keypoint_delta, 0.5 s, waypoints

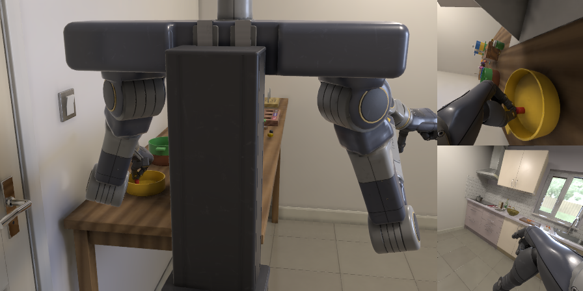R 535 346 1219, 33 82 47, 90 -43 11, 72, tips 15 -13 123, 15 106 124, 7 44 74, -10 40 66, -22 39 60. L -277 554 1514, -34 88 34, -66 3 -75, 0, tips 14 -39 125, 19 -48 125, 6 -45 63, -10 -43 56, -22 -42 51. Base. Camera 596, 0 28 96, 100 0 0

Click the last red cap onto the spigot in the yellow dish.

R500500499500500500500500499t500500500i501500500m500500499r500500500l500500500 L499499499500500499500500499t502488497i500505498m500501504r500501503l501501502 B500500500
